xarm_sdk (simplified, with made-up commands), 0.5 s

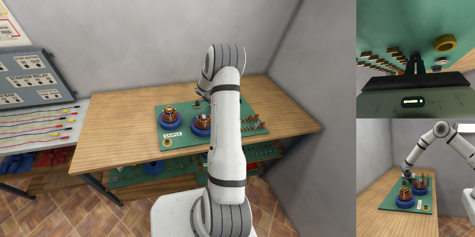R 600 -241 28, -6 -62 -79, 100 -10 0, 5. Base. Camera 1 137 680, 66 -11 -74, -17 -99 0
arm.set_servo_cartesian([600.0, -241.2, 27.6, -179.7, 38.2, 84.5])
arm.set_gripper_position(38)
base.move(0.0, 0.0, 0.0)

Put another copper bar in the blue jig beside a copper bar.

arm.set_servo_cartesian([599.8, -245.1, 37.6, -179.5, 27.9, 84.6])
arm.set_gripper_position(0)
base.move(0.1, 0.0, 0.0)
